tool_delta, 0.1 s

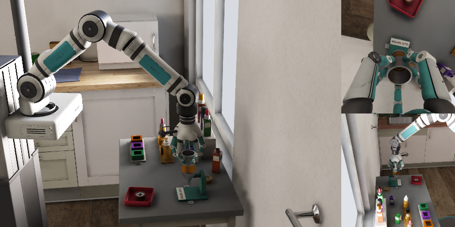R 50 803 1528, 0 100 0, 59 0 81, 48, tips 0 -27 146, 28 -9 144, 21 28 146, -21 28 145, -28 -10 144. Camera 968, -1 38 93, 100 2 0

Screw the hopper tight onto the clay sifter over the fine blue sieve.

R501502502500500551485t500519490i478508488m480477486r517477487l522506489
